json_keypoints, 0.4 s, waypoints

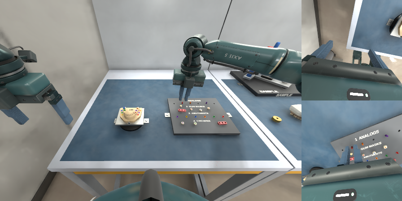R 504 -141 42, 0 0 -100, -14 -99 0, 13. L 311 277 124, 0 0 -100, 0 -100 0, 110. Base. Head 0 40. Camera 114 0 351, 77 0 -64, 0 -100 0
{"right": {"points": [504.6, -141.8, 162.3, 506.3, -125.0, 42.3, 501.8, -157.8, 42.2]}, "left": {"points": [311.3, 276.7, 244.0, 311.4, 211.7, 124.0, 311.3, 341.7, 124.0]}, "base": [0.0, 0.0, 0.000], "head": [0.001, 0.697]}

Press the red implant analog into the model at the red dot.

{"right": {"points": [504.7, -140.7, 154.8, 506.5, -124.0, 34.8, 502.1, -156.7, 34.7]}, "left": {"points": [311.1, 276.9, 243.9, 311.2, 211.8, 123.9, 311.1, 341.8, 123.9]}, "base": [-0.1, -0.1, 0.000]}
